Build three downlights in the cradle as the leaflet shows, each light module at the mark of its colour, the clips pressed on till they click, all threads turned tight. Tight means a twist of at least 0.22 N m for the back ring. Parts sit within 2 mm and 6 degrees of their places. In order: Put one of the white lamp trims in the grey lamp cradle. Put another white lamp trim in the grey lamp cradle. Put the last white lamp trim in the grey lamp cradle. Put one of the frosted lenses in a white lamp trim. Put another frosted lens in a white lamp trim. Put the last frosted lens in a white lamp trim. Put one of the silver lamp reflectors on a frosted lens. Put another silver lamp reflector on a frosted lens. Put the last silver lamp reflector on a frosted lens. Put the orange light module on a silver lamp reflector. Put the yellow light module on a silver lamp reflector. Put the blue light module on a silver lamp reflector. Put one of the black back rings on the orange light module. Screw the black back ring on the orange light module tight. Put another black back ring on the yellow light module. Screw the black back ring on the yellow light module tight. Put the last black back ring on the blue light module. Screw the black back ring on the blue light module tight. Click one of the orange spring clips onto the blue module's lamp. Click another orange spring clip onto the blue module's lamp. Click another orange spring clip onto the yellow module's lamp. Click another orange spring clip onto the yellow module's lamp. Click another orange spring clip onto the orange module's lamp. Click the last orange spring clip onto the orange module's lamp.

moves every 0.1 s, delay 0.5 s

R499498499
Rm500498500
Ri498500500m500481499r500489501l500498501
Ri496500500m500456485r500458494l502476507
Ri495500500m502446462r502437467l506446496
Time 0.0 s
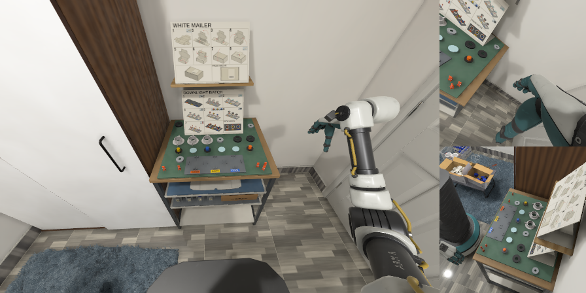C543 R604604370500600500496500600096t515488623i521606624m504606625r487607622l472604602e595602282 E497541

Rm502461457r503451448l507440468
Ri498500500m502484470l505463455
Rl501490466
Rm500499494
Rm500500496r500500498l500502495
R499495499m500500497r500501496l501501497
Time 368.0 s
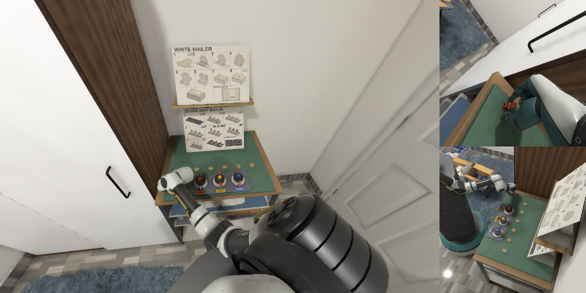C542 R430683361492594533401495490014t515526624i515567625m506543575r490540566l479539560e502633285 E457542

hold
Ri500496500
Rt500503500i500496500
Rt500503500i500496500
Ri500496500
Rt499503500i500496500
Rt500503500i501495500
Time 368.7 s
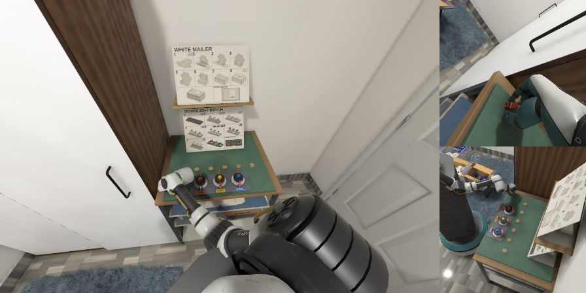C542 R430684361492594533401495490009t515529624i516564625m506543575r490540566l479539560e502633285 E457542

Rt500499500i500498500
Rt501509497i502490496m500500498r500500499l500500499
Rt502520493i503481492m500500497r500500497l501500497
Rt503528488i505475487m500500497
R500497499t503527489m500500497r500500497l501501497
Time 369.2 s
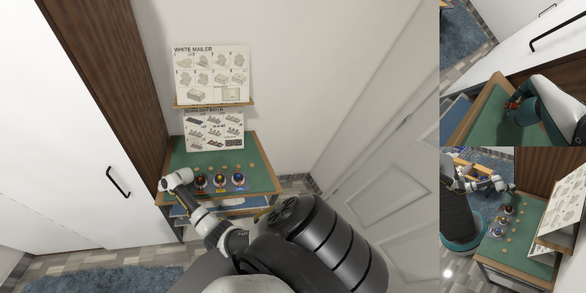C542 R430684361492594533401495490003t515533624i516559626m506543575r490540566l479539560e502633285 E457542

R500490499m500500497r500500497l501500497
R502481500i505476488m500500497r500500497l500500498
R510472505t504527489m500500497r500500497l500500498
R521467511
R533470518500499500500m500500497r500501497l500501498
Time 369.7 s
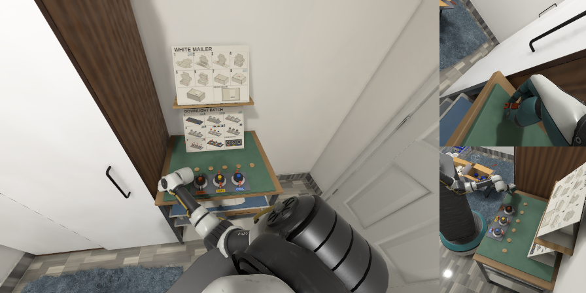C542 R430684361492594533401495490000t515534624i516556625m506543572r490540563l479539557e502633285 E457542

R543478523
R548488526500499501500m500500497
R549494527500499501500m500500497r499501499l500501499
R549500527
R548502527500499500500m500501498r500501499l500501499
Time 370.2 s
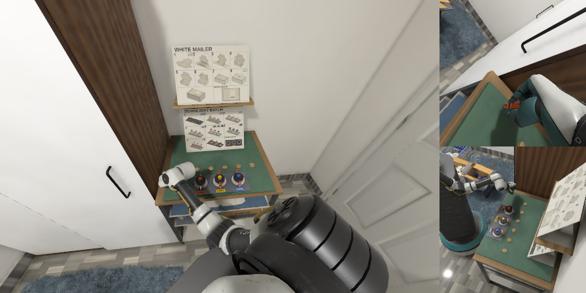C542 R437671365492594534401495490000t515534624i516556625m507544567r490540558l479540553e508634289 E457542

R543507524
R536511520500499501500
R522512511r499502499
R509509504
R500504499
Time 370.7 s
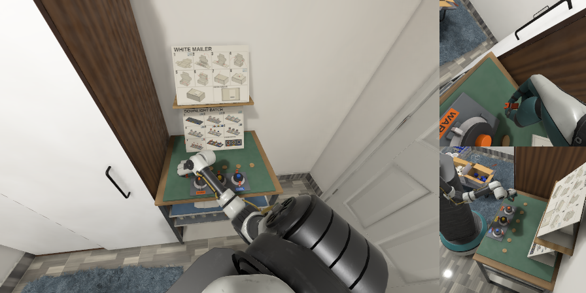C542 R458669377490594533401494488001t515534624i516556625m507544563r490541557l478541551e531631301 E457542

hold
hold
Rt505527489i505476489
hold
Rt505527488m499500505
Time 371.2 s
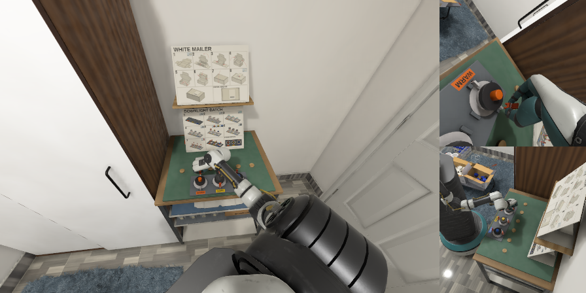C542 R471674384489594533401493487001t515534624i516556625m507545562r490543556l478541551e539628305 E457542

Rt504526489i505475488
Rm499500505
Rt503525489m500499504
Rm500498503
Rm500498503
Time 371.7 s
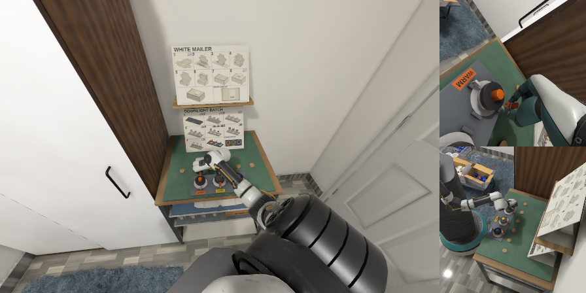C542 R471675384489594533401493487001t516535624i516557625m507545563r489543556l478541551e539628305 E457542

Rt502525489m500498502
hold
hold
hold
R499499499500501499500
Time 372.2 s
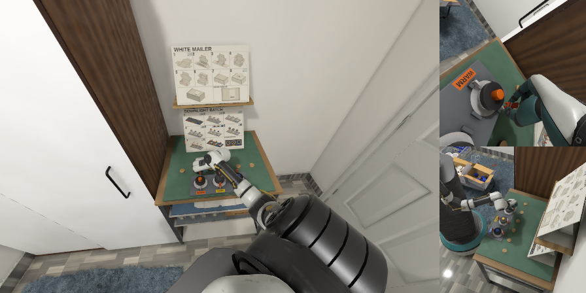C542 R471675384489594533401493487000t516535624i516557625m506543571r489543556l478541551e539628305 E457542

R499500499500503497500
R498501499501504496500
R498502499
R499503499
R500503499500500500500
